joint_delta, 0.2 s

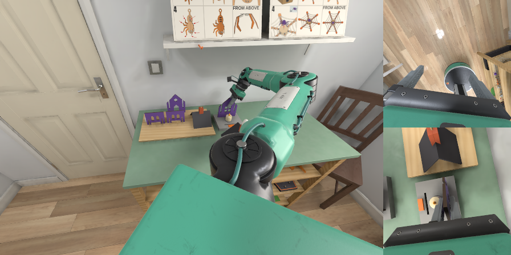R joints 80 109 -101 55 -49 77 -96, 218 -897 116, 35 24 -91, 55 -83 0, 14. L joints 113 54 -100 94 -76 98 -140, 598 343 321, 0 0 -100, 0 -100 0, 110. Torso joints 640. Base. Head -64 41. Camera 90 -78 619, 33 -68 -66, -90 -44 0

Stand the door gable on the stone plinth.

R497502508499497506501500 B500500500
